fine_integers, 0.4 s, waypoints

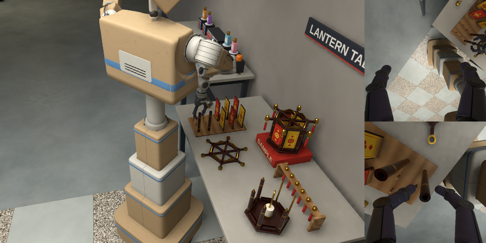R 311 -85 140, -1 0 -100, -98 18 1, 36, tips 0 -26 146, 0 26 147. L 352 283 571, 0 0 -100, 0 -100 0, 126, tips 0 75 146, 0 -74 147. Base. Camera -935 -845 1231, 64 46 -62, 60 -80 2
31093,-8493,14017,20113,-24086,-76,3575,0,-2621,14618,0,2614,14676,35213,28251,57113,-31415,-11,25,12610,0,7456,14602,0,-7402,14656,0,0,0

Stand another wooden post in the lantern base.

31141,-8433,14104,20107,-24105,-65,2554,0,-2121,14618,0,2114,14676,35208,28248,57106,-31420,-13,39,12610,0,7456,14602,0,-7402,14656,-3,-7,4
